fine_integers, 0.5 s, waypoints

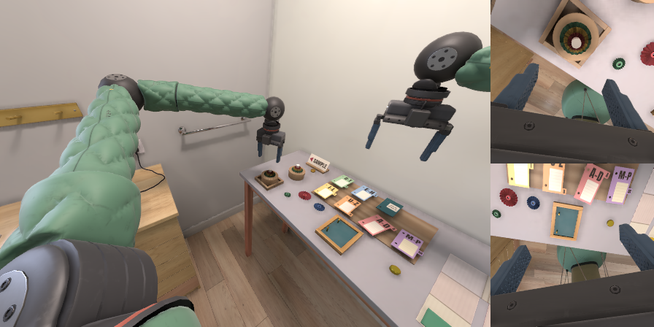R 695 -57 313, 0 0 -100, 0 -100 0, 110. L 716 328 155, 0 0 -100, -1 -100 0, 80. Camera 136 53 524, 69 48 -54, 57 -82 0
69533,-5711,31336,31396,-9,-21,11000,71560,32775,15483,31400,-92,57,7970

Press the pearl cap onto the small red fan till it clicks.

69595,-5688,31292,31395,7,-42,11000,71172,32767,16019,31397,-91,12,7970
